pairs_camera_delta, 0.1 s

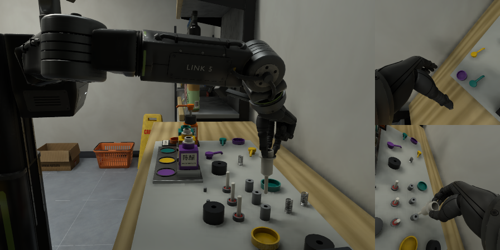R 172 53 564, 0 97 24, 65 -18 74, 19, tips 12 22 105, 20 54 105, 5 53 105, -9 34 50, -18 33 45. L 145 -147 1127, 0 97 24, -98 -4 18, 81, tips 13 10 103, 18 -89 104, 3 -90 105, -11 -90 102, -24 -88 86. Base. Camera 1217, 0 -97 -24

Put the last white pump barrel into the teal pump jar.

R: position x=-15 y=-51 z=+27 rotation rx=+0.0 ry=-0.1 rz=+0.1 grip=-15 thumb thumb_x=+2 thumb_y=+8 thumb_z=-2 index index_x=-1 index_y=-5 index_z=-2 middle middle_x=+0 middle_y=-2 middle_z=+0 ring ring_x=+0 ring_y=+0 ring_z=+0 little little_x=+0 little_y=+1 little_z=-1 | L: position x=+0 y=+0 z=+0 | base forward=+0 left=+0 turn_left=+0.0
